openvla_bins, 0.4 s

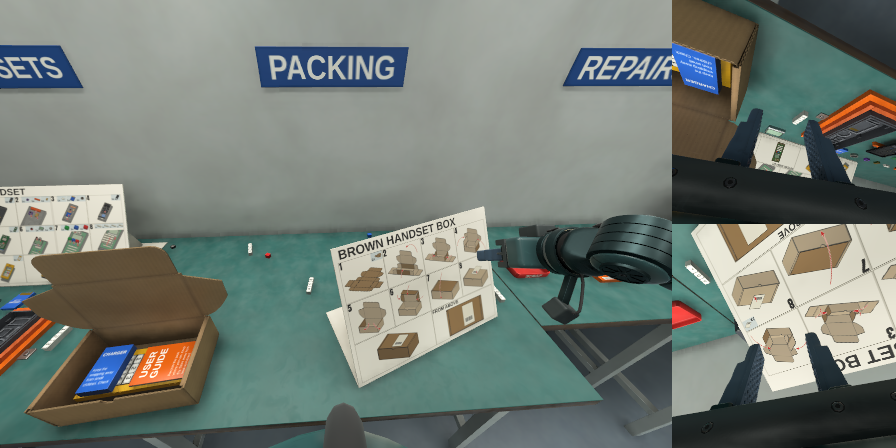R 325 65 455, -4 18 98, -100 -3 -4, 44. L -577 274 336, -13 36 93, -96 18 -20, 44. Base. Camera 552, 0 -82 -57

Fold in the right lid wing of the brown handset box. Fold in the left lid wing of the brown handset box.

128 128 128 128 128 128 102 128 128 128 128 128 128 101 104 184 136
